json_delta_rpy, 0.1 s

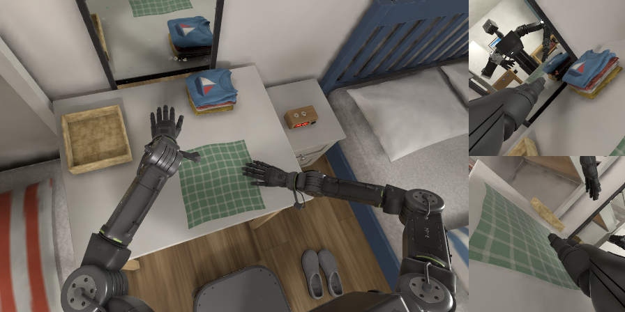R 495 -135 793, 24 29 -93, 60 71 37, 24, tips 47 87 63, 22 120 81, 4 128 88, -15 122 81, -34 103 72. L 664 134 986, 20 -6 -98, -95 22 -21, 25, tips 47 -87 62, 23 -120 82, 4 -129 85, -15 -122 82, -34 -103 71. Base. Camera 284 198 1748, 32 -27 -91, -35 -93 15

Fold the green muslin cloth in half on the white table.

{"right": {"position": {"x": 7.9, "y": 0.1, "z": 12.0}, "rotation": {"roll": -0.5, "pitch": 1.1, "yaw": -2.3}, "grip": 0.31}, "left": {"position": {"x": 0.9, "y": -0.9, "z": -5.1}, "rotation": {"roll": -0.1, "pitch": 0.2, "yaw": 0.1}, "grip": 0.30}}
